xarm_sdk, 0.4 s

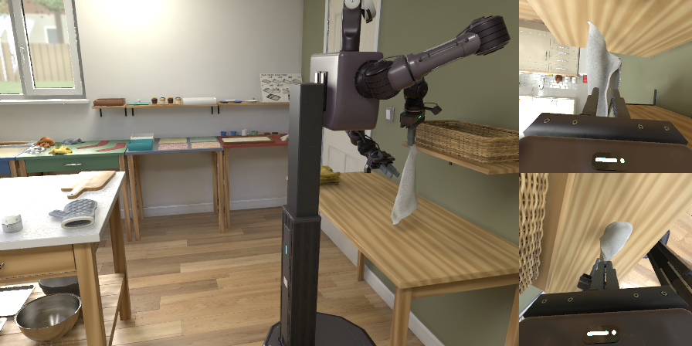R 311 -53 391, 14 17 -98, -82 -53 -21, 2. L 312 44 233, 14 -91 -38, 99 16 0, 24. Base. Camera -589 -1359 676, 21 94 -27, 98 -22 0
right.set_servo_cartesian([311.4, -53.5, 391.0, -168.1, 3.8, -56.3])
right.set_gripper_position(17)
left.set_servo_cartesian([311.6, 44.0, 232.8, 179.9, 67.8, 98.9])
left.set_gripper_position(183)
base.move(0.0, 0.0, 0.0)

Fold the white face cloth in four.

right.set_servo_cartesian([311.4, -53.6, 391.1, -168.1, 3.8, -56.2])
right.set_gripper_position(0)
left.set_servo_cartesian([313.8, 29.6, 227.0, 179.9, 67.8, 98.9])
base.move(0.0, 0.1, 0.0)
